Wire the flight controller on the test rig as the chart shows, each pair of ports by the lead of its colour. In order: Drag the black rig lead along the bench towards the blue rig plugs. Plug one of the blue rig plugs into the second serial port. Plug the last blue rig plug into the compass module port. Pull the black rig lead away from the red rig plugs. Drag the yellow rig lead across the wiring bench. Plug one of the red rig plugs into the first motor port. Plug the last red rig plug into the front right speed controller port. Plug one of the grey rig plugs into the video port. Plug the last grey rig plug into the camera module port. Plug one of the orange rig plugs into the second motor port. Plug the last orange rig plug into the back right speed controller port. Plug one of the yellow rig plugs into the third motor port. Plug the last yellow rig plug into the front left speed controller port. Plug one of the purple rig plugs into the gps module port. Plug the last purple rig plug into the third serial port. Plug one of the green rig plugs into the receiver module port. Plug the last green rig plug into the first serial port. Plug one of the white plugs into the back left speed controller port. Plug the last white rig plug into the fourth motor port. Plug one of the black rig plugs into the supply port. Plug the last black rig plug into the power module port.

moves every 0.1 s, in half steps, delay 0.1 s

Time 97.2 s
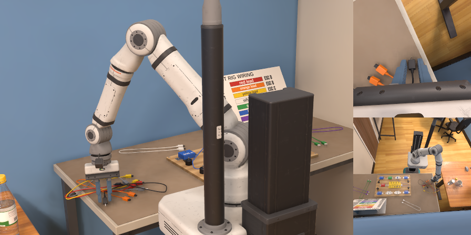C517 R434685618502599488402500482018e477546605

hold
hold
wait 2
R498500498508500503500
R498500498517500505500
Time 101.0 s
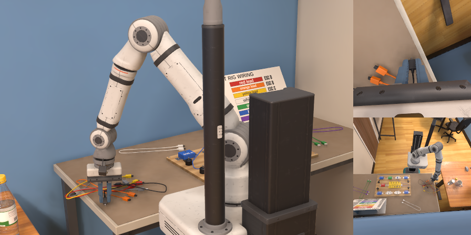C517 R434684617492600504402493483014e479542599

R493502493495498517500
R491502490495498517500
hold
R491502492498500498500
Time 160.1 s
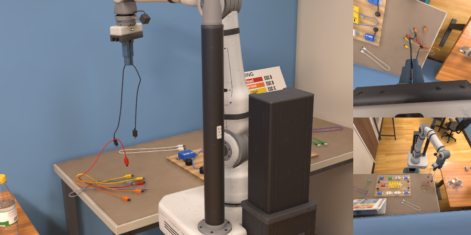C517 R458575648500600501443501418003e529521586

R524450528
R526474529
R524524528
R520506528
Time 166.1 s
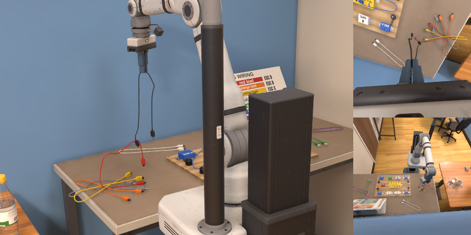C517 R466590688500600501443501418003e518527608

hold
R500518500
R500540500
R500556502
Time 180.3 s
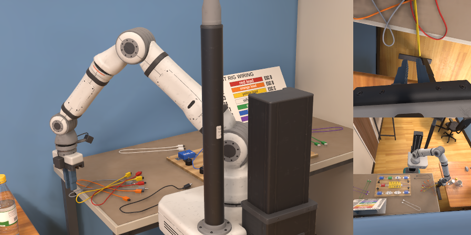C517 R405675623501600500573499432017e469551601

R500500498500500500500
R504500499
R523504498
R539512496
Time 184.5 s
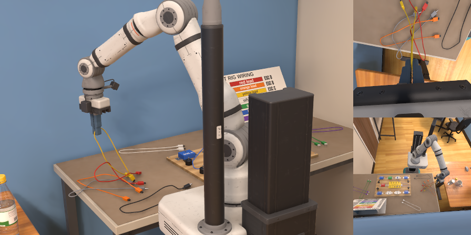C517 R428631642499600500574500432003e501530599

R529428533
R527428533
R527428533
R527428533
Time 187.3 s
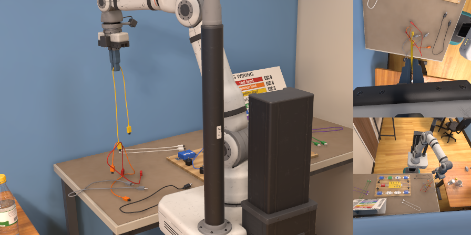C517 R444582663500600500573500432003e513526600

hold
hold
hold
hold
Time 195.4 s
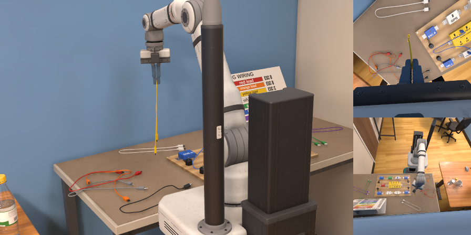C517 R477606707500600500600500502003e516534623

hold
hold
hold
hold
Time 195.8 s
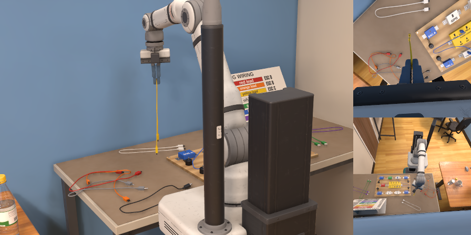C517 R477606707500600500600500502003e516534623

hold
hold
hold
hold
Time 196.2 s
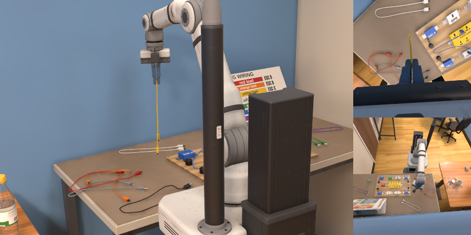C517 R477606707500600500600500502003e516534623

hold
hold
hold
hold
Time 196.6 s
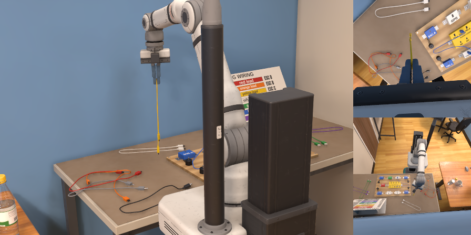C517 R477606707500600500600500502003e516534623

hold
hold
hold
R490522500
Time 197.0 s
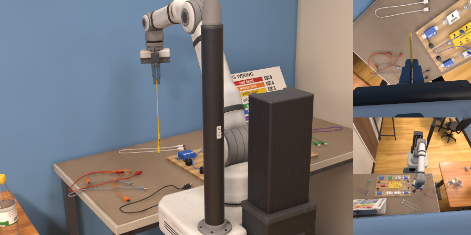C517 R477606707500600500600500502003e516534623

R478544500
R467562501
R462566500502500500500
R454572499
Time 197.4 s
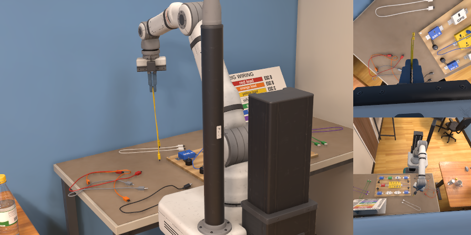C517 R472615707500600500600500502003e514535625

R446574497
R435574500
R425570498
R417570499
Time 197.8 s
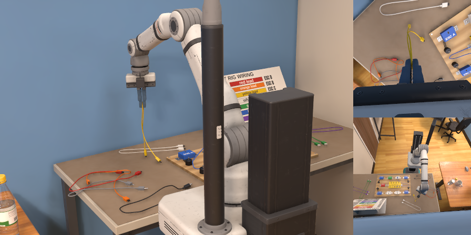C517 R460630707500600500600500502003e507540629

R411574498500504502500
R407580499500522502500
R407580499500542500500
R423566498502552500500
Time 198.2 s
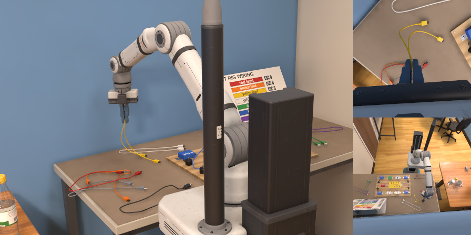C517 R442646706500600500600500492003e495551636

R441550499502552500500
R452538498502552502500
R454540499500552502500
R452542498500554500500
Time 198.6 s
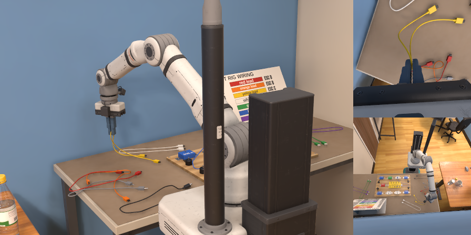C517 R429657706500600500590500456003e486561639

R451542500500558500500
R451540500502560500500
R452540498502558500500
R454540499502554502500
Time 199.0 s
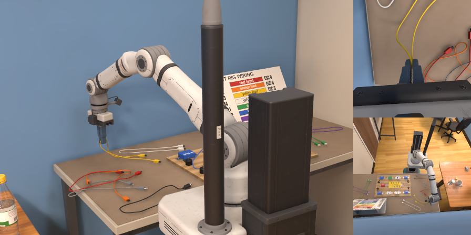C517 R419666706500600500564500423003e479571642

R454540499500552502500
R456538499500550500500
R454540499500548500500
R448544498500546500500
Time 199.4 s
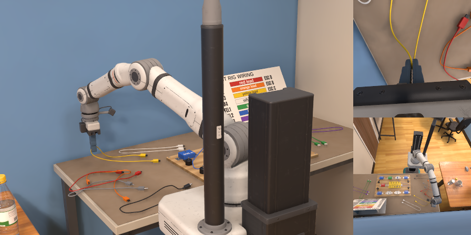C517 R410674706500600500532500405003e472581643

R441550499500544502500
R449544500502534500500
R462532500502520500500
R480514499
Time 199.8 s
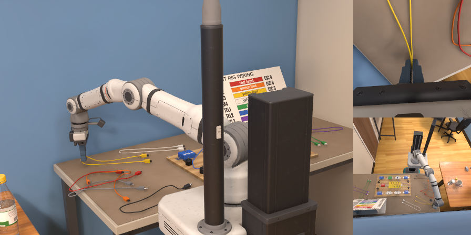C517 R399684705501600500505500400003e466598644

R494506499500502502500
hold
hold
R500500500500500500511
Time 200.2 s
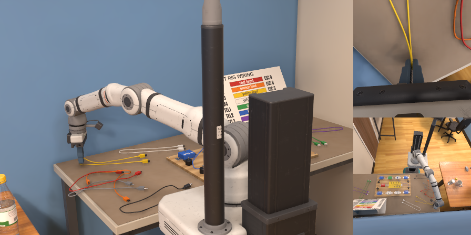C517 R397685705500600500503500400003e464602644

hold
hold
R500498500
hold
hold
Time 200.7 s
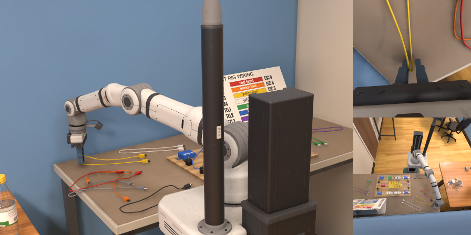C517 R397685705500600500503500400014e464603644

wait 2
R507466495500498498510
R514432488501496496500
R526400478502488486500
R540394466502478474500
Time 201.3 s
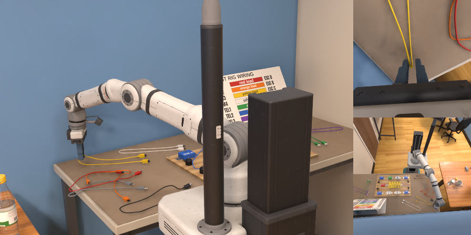C517 R398678704501600500505500400017e465597643

R552398452503470466500
R568406440506464461500
R584422433511462457500
R595440426515460456500
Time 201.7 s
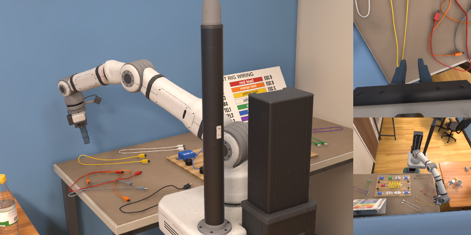C517 R409658696521598506524500403024e467578635

R601460425520460455500
R607476426522458455500
R610496435525460457500
R610516447526460462500
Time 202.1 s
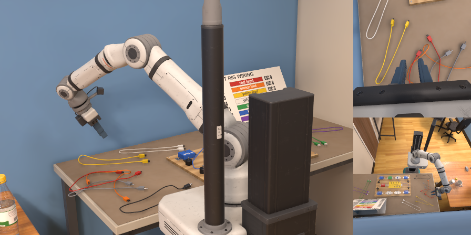C517 R429649681545585527551501414024e473556619

R589554464526462466500
R564588480525466472500
R539606494522472477500
R528600503519478483500
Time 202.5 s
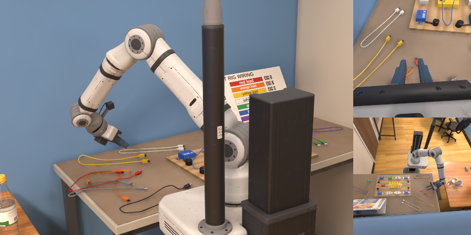C517 R447658672552566555572501431024e473551611

R521582507514484488500
R515564510
R509536510502498498500
hold
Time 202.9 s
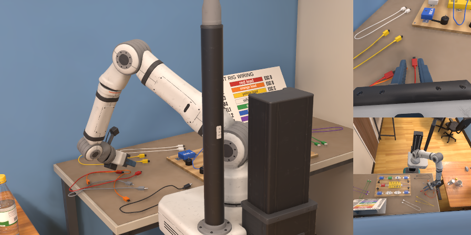C517 R452676674551555567580500440024e464562614

hold
hold
hold
R511514506
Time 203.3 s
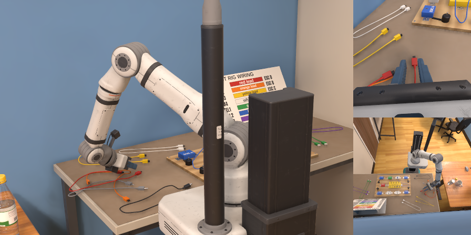C517 R453678674551554567580500440024e464563614

R522528514500498500500
R523536520
R517532519
R510526514
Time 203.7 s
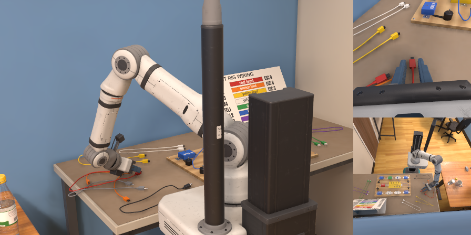C517 R456683677550554567580500440024e463566617

R505518507
hold
R500502500
hold
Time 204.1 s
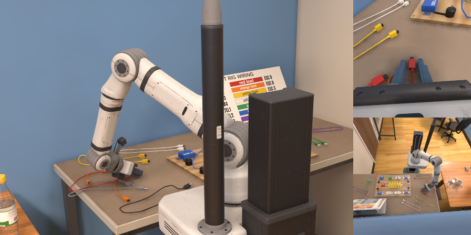C517 R457686678550554567580500440024e462569619

hold
R500502500500500500476
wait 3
R498500502500500502500
hold
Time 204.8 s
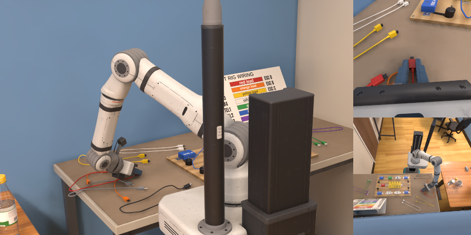C517 R458686678551554567580500440014e462569619

hold
hold
R502470500498502500500
R506438501494504497500
R516410503487514492500
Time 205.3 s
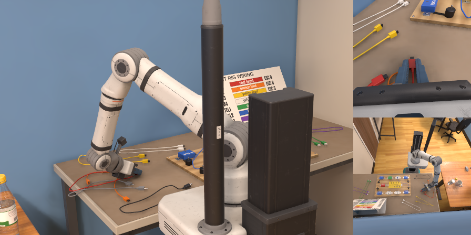C517 R458684678551554567580500440014e463567619

R526402504476526486500
R537400508466534486500
R553404511460536487500
R569418513455536493500
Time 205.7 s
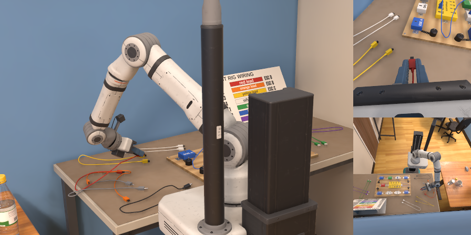C517 R462665679564560549569484430014e473556619

R581436515452538498500
R588456518451536504500
R594470519451534512500
R596482520452532521500
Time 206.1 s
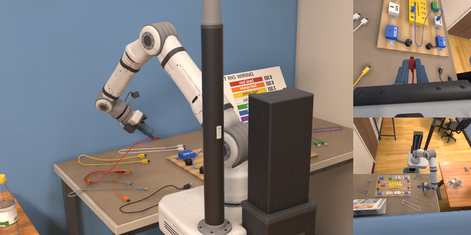C517 R478651683572569509550458424014e487550627

R596490520455530527500
R594496519460528534500
R594500519465528539500
R596500520471526544500
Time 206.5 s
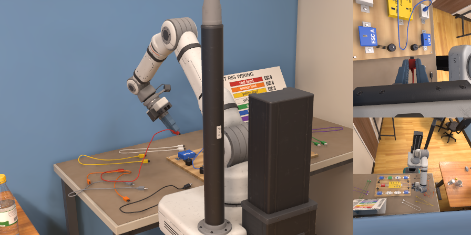C517 R497649687556578471543443430014e503548637

R596500520476524549500
R596502520485522554500
R598506520493522556500
R602512521501520557500
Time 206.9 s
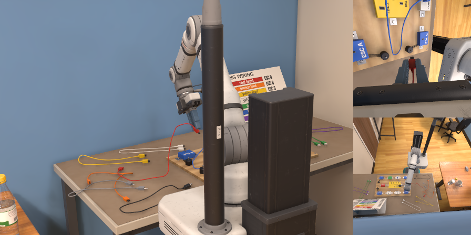C517 R517649691519584450550448431014e523547644

R602518521507518556500
R598536520516518553500
R590554519521516548500
R567570513522514538500
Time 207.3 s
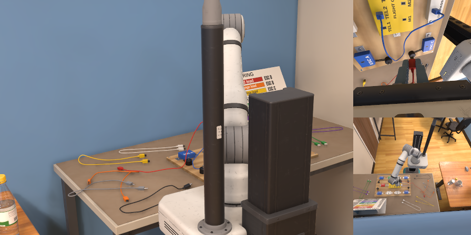C517 R538653695478586455556473422014e544547646

R541578509521512530500
R517574505517508519500
R508562501511504510500
R502536500
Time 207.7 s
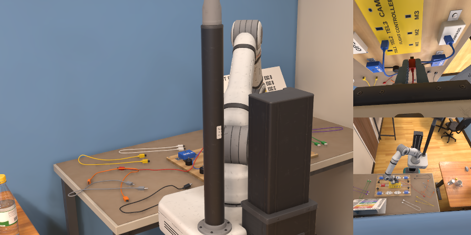C517 R548668697455584470552498415014e557553650

hold
hold
hold
R498504498
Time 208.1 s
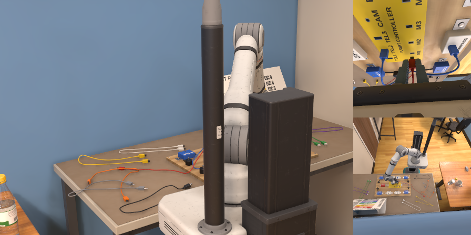C517 R549673697454584472552500414014e558555651

R498510498498500502500
R500514498
R502514500
R500516500
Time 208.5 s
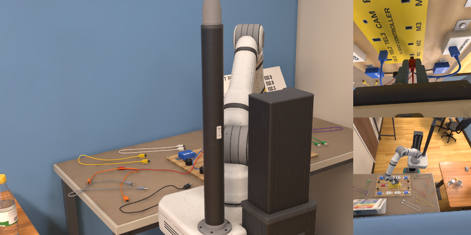C517 R548674697453583471552499414014e558557652

R498518500
R498524500
R498530500
R498526500
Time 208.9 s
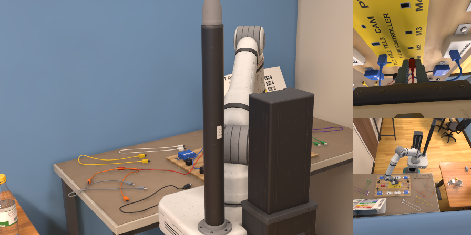C517 R549676697453583471552500415014e559558654

R498518500
R498508500
R498498500
hold
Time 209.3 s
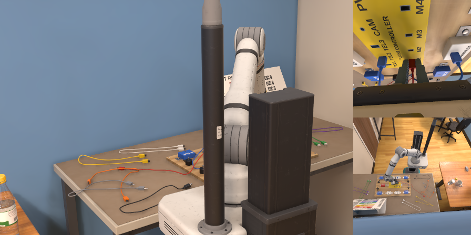C517 R549677697452583471552500415014e559559654

R498496500
hold
hold
R500500500500500500500
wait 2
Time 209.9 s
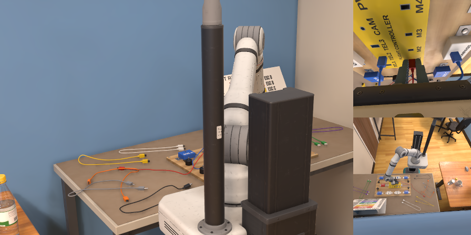C517 R549677697454584471552499415014e559558653

hold
R500500500500500500510
hold
hold
hold
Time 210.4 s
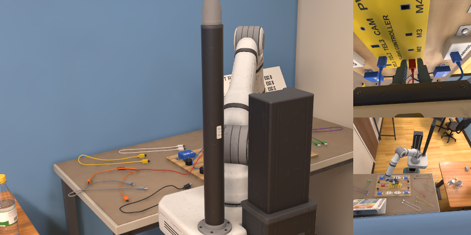C517 R549677697454584471552499415024e559558654

hold
hold
R504468503498504500500
R505434507496510501500
R501408506490526500500
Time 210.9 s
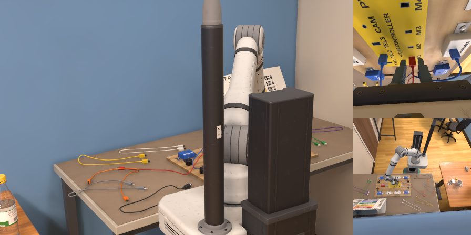C517 R549673698453583471550498414024e559557653

R488404500480542499500
R465414490474552500500
R445432479471554501500
R432454469469554501500
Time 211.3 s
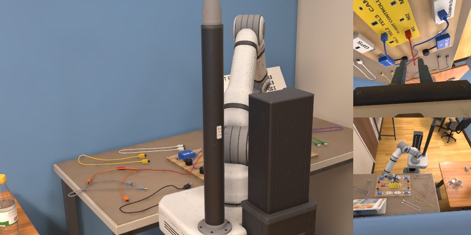C517 R545655697445580475522485404024e557548644

R429470464467554503500
R429482462465554502500
R433488465463554502500
R432492469461552502500
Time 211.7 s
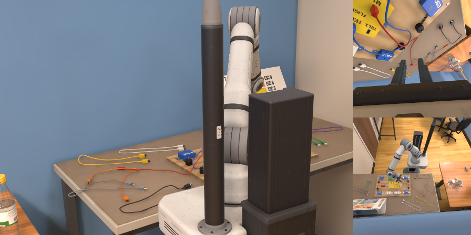C517 R530649690435573480485462409024e552541637

R434496471461550502500
R435498475461550504500
R435498477459550503500
R436498482457548503500
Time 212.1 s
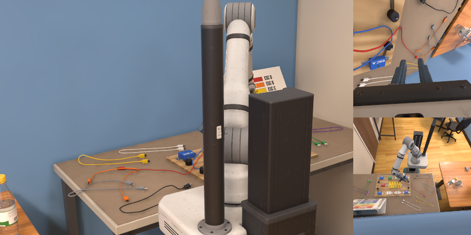C517 R516648684427567486456439434024e548538633

R435498485457548503500
R435498491457546503500
R434498495457546503500
R435500500455546503500
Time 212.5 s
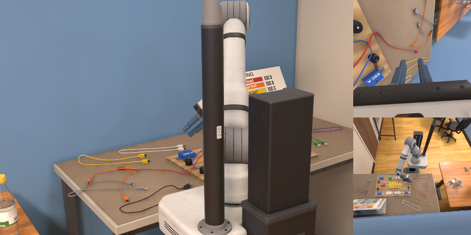C517 R503648682422562491442423473024e543536631

R435500502455546505500
R436500506455544505500
R436502508453544504500
R436504510453544504500
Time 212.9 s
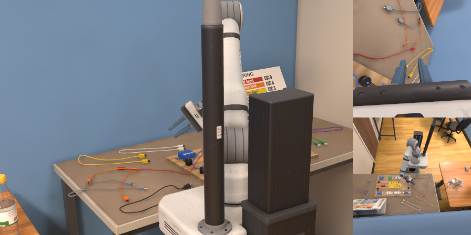C517 R489648683419558498442420519024e538536631

R435504512452542506500
R435506514452542506500
R435510516452542506500
R433514515452542506500
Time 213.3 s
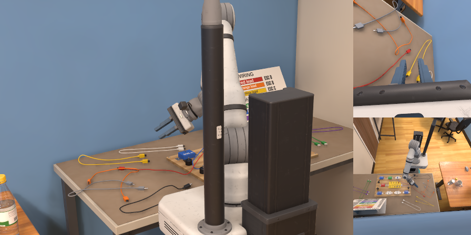C517 R476650685417555504458433561024e531537633

R433520515452542506500
R435528514450542506500
R435538514450542506500
R440548510452540506500
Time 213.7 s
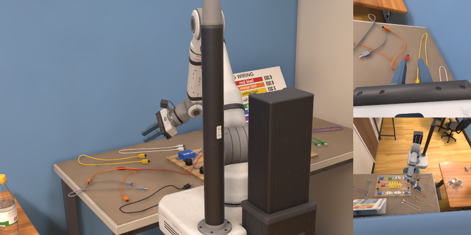C517 R462655688416554510484458589024e523541637

R444560509454540507500
R450568506456538507500
R459570505461534506500
R467566505473524504500
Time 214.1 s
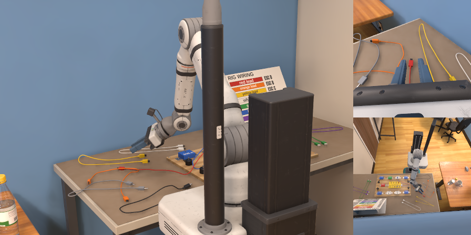C517 R451668690417554516512489599024e514549644

R475556504483514503500
R486534502
hold
hold
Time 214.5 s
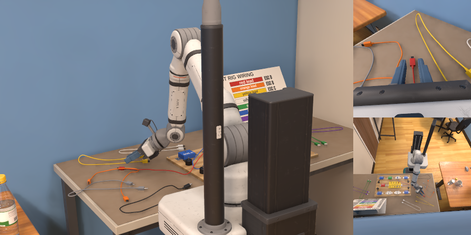C517 R446678691418554517521501598024e507558650

hold
R489514502500502498500
R479528505
R471536503
